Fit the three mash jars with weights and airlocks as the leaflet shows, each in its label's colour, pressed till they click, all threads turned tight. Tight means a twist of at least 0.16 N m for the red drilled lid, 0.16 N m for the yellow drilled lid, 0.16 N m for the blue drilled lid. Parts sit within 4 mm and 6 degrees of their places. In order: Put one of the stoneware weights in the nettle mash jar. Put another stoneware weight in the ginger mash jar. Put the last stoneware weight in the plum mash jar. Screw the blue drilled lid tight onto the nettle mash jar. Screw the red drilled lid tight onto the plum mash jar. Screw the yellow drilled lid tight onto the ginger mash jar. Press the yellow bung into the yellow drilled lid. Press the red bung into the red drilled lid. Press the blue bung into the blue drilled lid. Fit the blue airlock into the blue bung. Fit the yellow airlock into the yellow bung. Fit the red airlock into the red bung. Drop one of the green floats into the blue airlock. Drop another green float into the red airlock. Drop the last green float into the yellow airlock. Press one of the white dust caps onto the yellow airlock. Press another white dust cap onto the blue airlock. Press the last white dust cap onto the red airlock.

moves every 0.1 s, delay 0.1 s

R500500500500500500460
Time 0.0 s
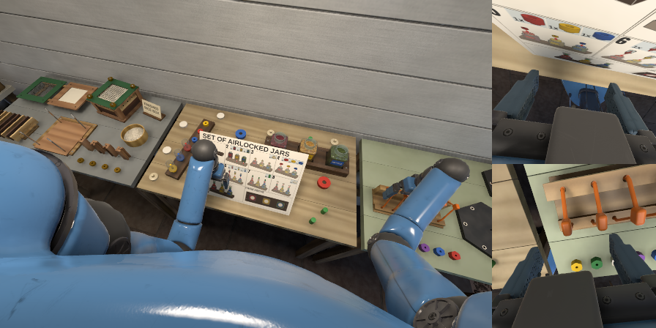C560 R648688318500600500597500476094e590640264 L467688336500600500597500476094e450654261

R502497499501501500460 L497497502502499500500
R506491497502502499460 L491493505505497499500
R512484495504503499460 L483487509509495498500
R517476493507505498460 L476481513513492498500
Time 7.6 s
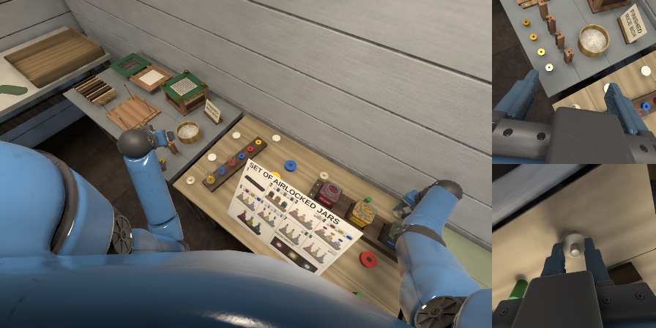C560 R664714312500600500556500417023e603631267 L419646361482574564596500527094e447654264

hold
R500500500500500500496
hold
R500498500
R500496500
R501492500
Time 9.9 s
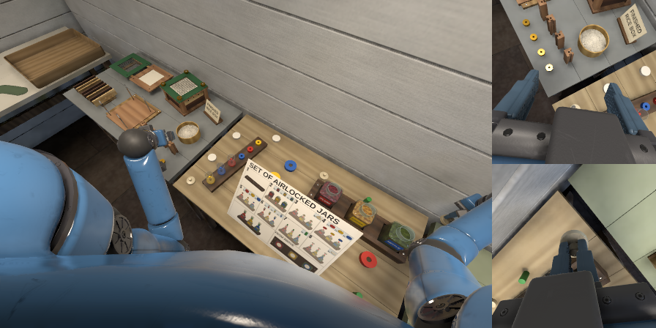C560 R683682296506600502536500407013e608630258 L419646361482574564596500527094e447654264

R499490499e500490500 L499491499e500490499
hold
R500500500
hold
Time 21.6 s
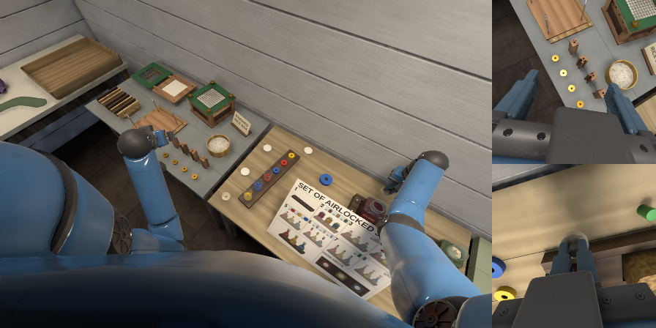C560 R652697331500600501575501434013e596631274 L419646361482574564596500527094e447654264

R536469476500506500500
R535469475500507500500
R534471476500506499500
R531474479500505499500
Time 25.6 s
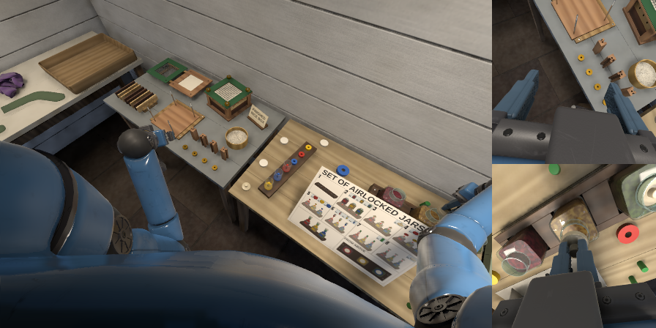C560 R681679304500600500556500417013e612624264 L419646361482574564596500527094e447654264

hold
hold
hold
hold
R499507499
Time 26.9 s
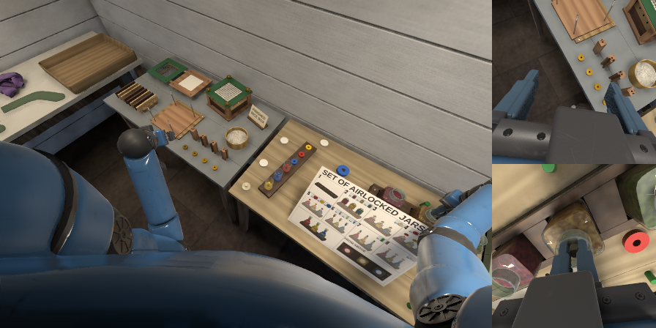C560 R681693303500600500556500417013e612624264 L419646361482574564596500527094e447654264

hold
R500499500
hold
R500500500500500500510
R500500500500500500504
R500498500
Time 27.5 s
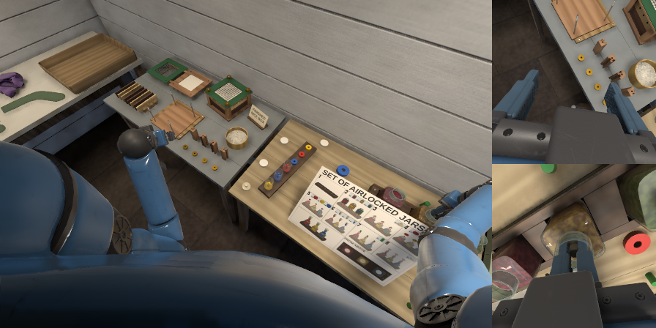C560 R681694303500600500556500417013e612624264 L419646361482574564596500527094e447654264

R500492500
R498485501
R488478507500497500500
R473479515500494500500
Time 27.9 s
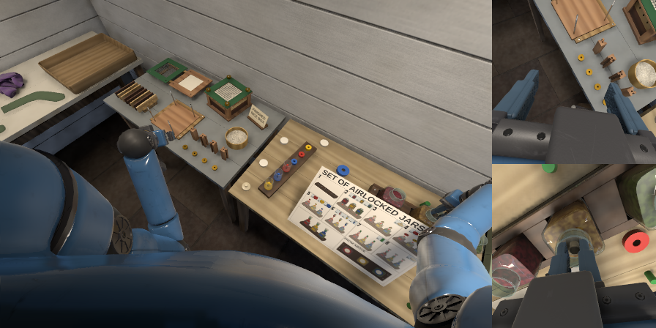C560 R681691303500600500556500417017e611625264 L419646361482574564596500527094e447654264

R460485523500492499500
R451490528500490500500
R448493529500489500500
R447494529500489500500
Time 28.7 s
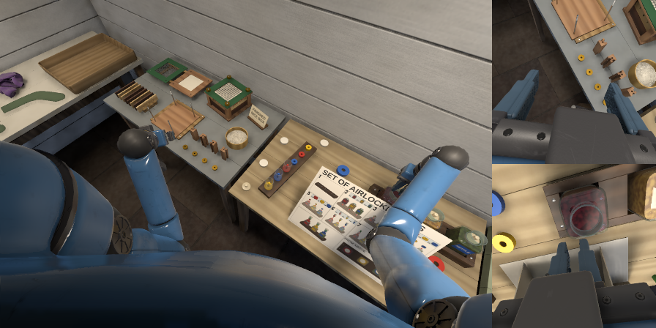C560 R642681325501600500578499437017e588639268 L419646361481574564596500527094e447654264

R444499523500488501500
R444499522500487500500
R444501521500487500500
R444502520500487501500
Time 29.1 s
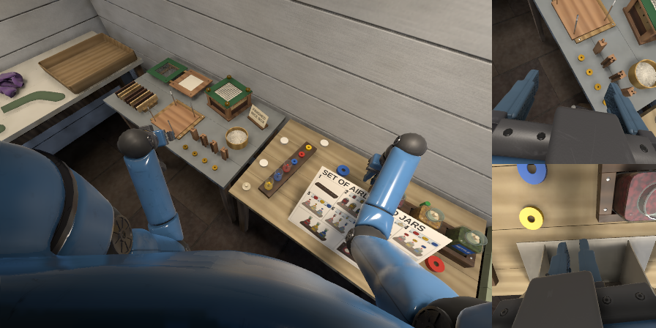C560 R617680336501600500588499453017e577642269 L419646361482574564596500527094e447654264

R443503518500487501500
R443503517500487501500
R443505516500487500500
R443506515500487500500
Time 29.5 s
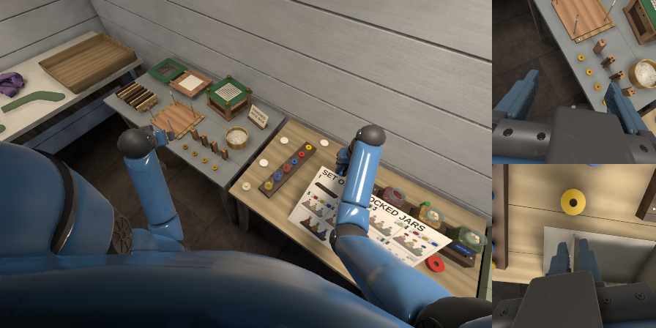C560 R591682344500600500596500472017e567643271 L419646361482574564596500527094e447654264

R442507513501487501500
R442509512501487501500
R442511510500487501500
R442511508500488500500
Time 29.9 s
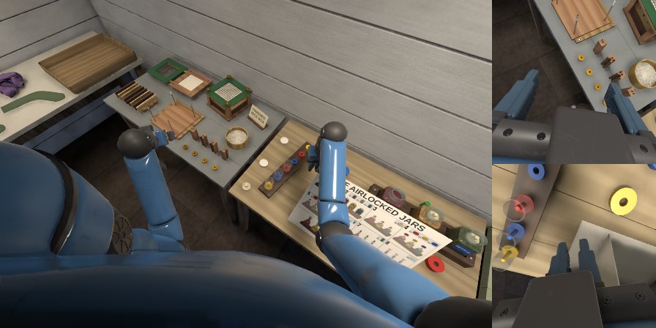C560 R566685351501600500600499492017e558644272 L419646361482574564596500527094e447654264

R442513506501488500500
R442515504501488501500
R443516501500488501500
R444518498500488501500
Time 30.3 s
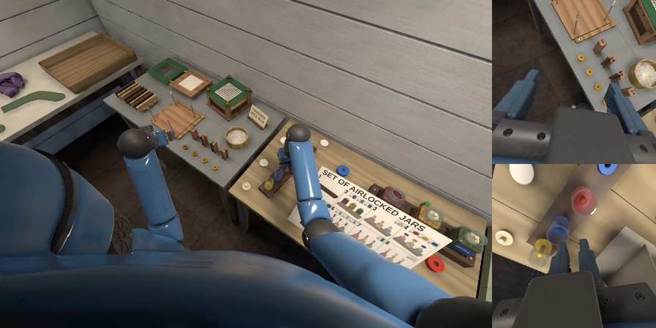C560 R536692354500600501599499513017e546642275 L419646361482574564596500527094e447654264

R445521495500488500500
R447522492500488500500
R452521489500489501500
R460520488500490501500
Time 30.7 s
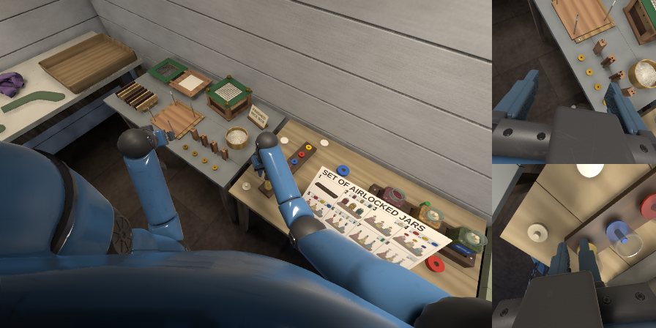C560 R515700352501600500596499529017e539641275 L419646361482574564596500527094e447654264

R470516490500493500500
R480511492500495500500
R490505495
R498501499500499501500
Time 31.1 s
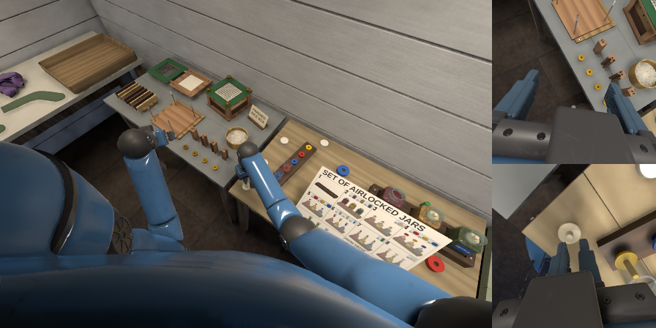C560 R501708347501600500592499540017e533640275 L420646361482574564596500527094e447654264

hold
hold
R500508499500501500517
R499516499
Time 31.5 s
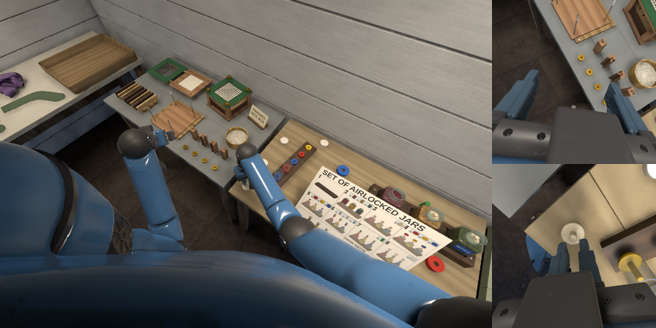C560 R500708347500600500591500541017e533640275 L419646361482574564596500527094e447654264

R499519499
R500518500
R500514500
R500509500
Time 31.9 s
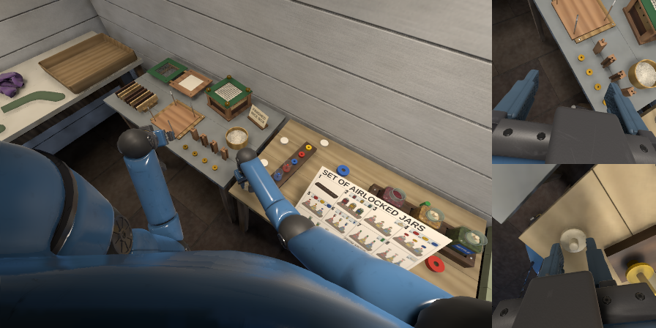C560 R500716347500600500592500540034e533639276 L419646361482574564596500527094e447654264

hold
hold
hold
hold
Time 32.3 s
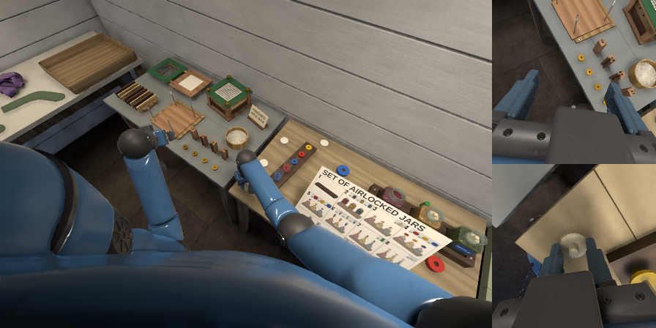C560 R500718347500600500592500540034e532638277 L419646361482574564596500527094e447654264

R500500500500500500476
hold
hold
hold
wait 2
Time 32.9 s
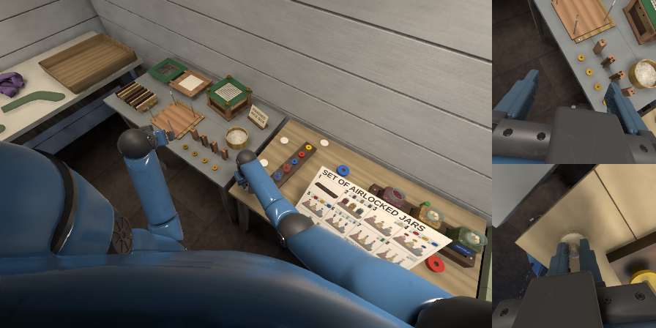C560 R500719347500600500592500540013e532638277 L419646361482574564596500527094e447654264

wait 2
R500499500500500500497
R500497500500500500497
R500494500500500500497
R500490500500500500497
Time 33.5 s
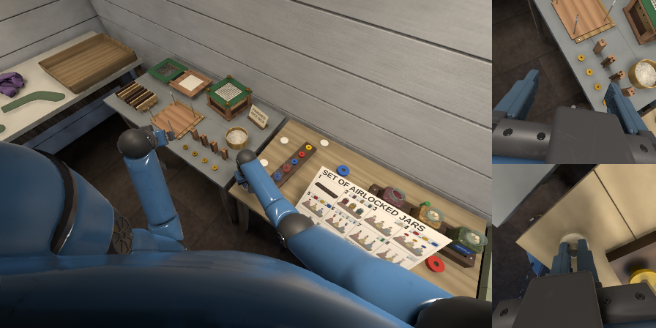C560 R500717347500600500592500540013e532638277 L419646361482574564596500527094e447654264

R505481502500501500497
R512471506500503501505
R523466511500506501500
R535465516500509500500
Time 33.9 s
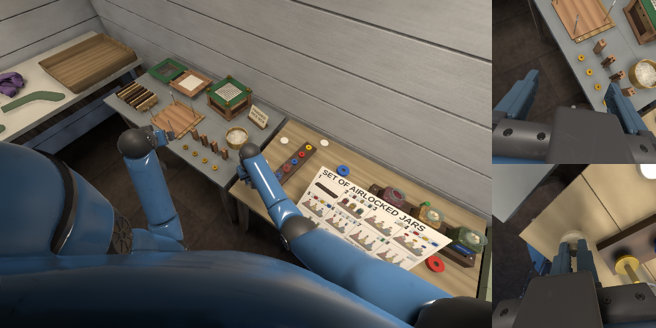C560 R505706350499600500593501536013e536640276 L420646361482574564596500527094e447654264

R544467517501511500500
R549470516501511500500
R552475513500512500500
R554478508500513499500
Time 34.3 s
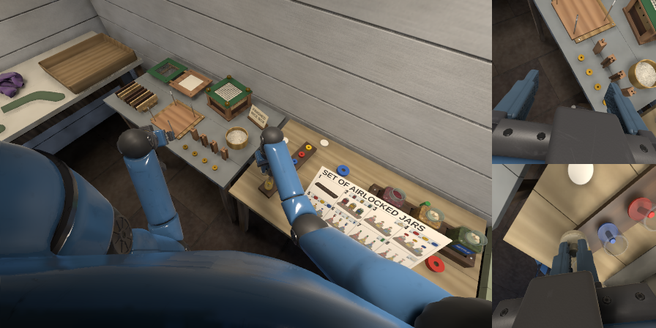C560 R523694356499600501598501522013e542640277 L419646361482574564596500527094e447654264

R556481503500512499500
R557484498500512500500
R557487495500513500500
R557489492500513499500
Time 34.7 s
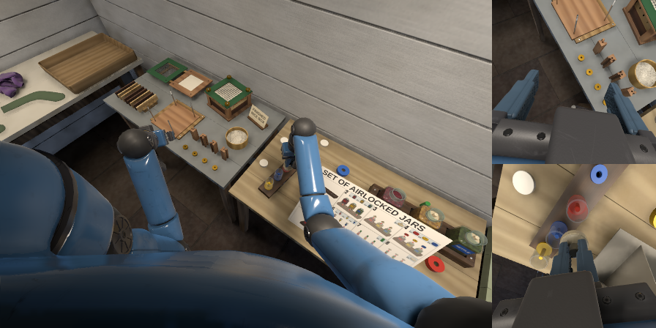C560 R548686356499600502600501502013e551641277 L419646361482574564596500527094e447654264

R558490490500512499500
R558492489499512499500
R557493488499513500500
R557493488500513500500
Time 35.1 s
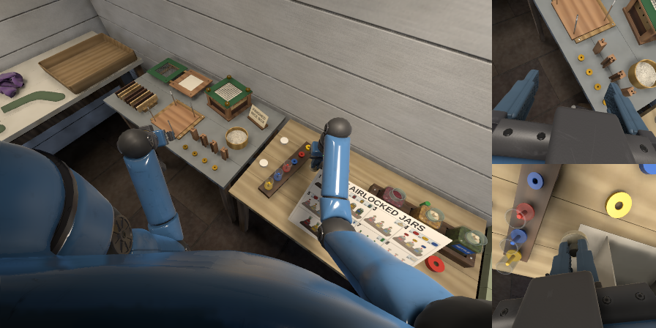C560 R574682352500600501598501483013e560642275 L419646361482574564596500527094e447654264

R557494487500512499500
R557494485499512499500
R556495484499513500500
R556496483500513500500
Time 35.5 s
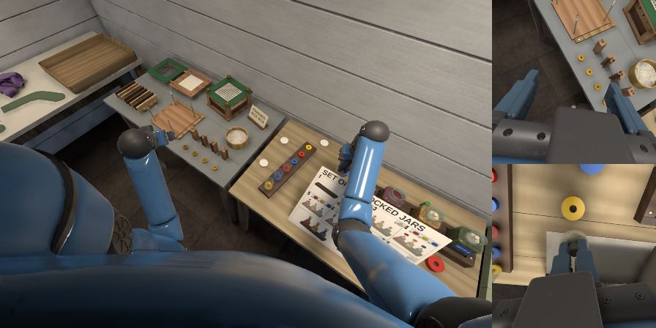C560 R600679346500600501593501464013e570642273 L419646361482574564596500527094e447654264

R556497481500513499500
R556499479500513499500
R555499478500513500500
R554499478500513500500
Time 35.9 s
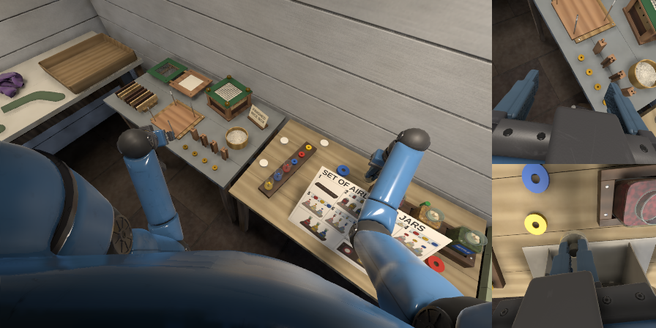C560 R625678337500600501584501446013e580640272 L419646361482574564596500527094e447654264

R551500478499512500500
R546500480499510500500
R538500484500508499500
R528500488500507499500
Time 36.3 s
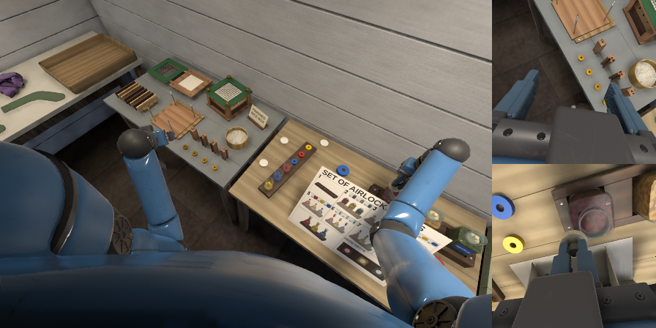C560 R647679327499600500573501432013e591635271 L419646361482574564596500527094e447654264

R516500492
R506499497
R501499500500501500500
hold
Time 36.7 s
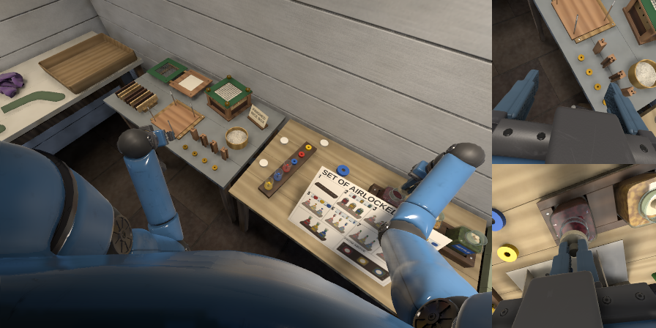C560 R653679325500600500570500428013e596633270 L419646361482574564596500527094e447654264

hold
R499507500
R499516499
R500521499
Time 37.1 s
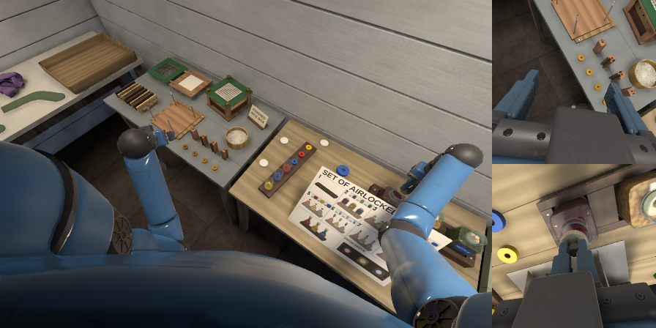C560 R653681325499600500569500428013e596633270 L419646361482574564596500527094e447654264

R500522499
R500520500
R500516500
R500511500
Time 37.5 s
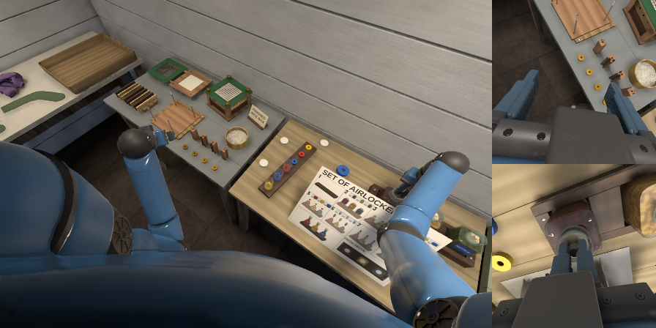C560 R653690325499600500569500428013e595634270 L419646361482574564596500527094e447654264

R499507500
R500503500
R500501499
hold
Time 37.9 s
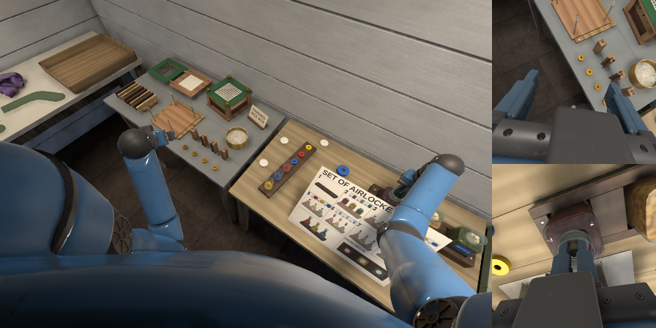C560 R653693325499600500569500428013e595634270 L419646361482574564596500527094e447654264

hold
R500499500500500500510
R500500500500500500504
hold
hold
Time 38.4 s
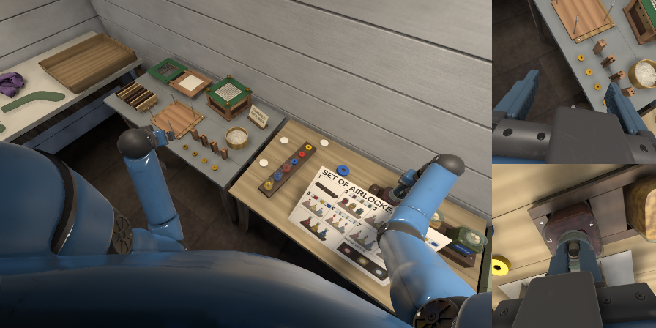C560 R653693324500600500569500428019e595634270 L419646361482574564596500527094e447654264

R499499500
hold
hold
R500495500
R500489500
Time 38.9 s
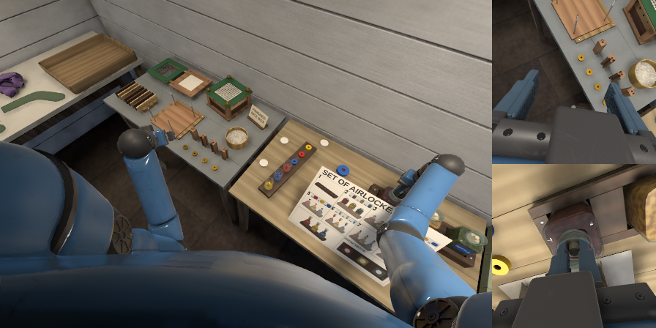C560 R653693324500600500569500428017e595634269 L419646361482574564596500527094e447654264

R500485500
R500484500
R500489500
hold
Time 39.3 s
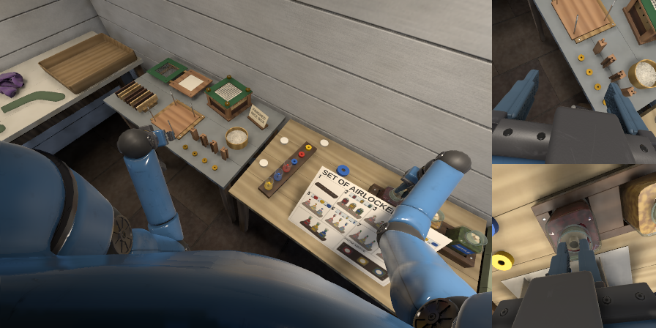C560 R653688325500600500569500428017e595634270 L419646361482574564596500527094e447654264

hold
R500500500
R499499500500499500540
R494496501500498500540
R488493503500498500540
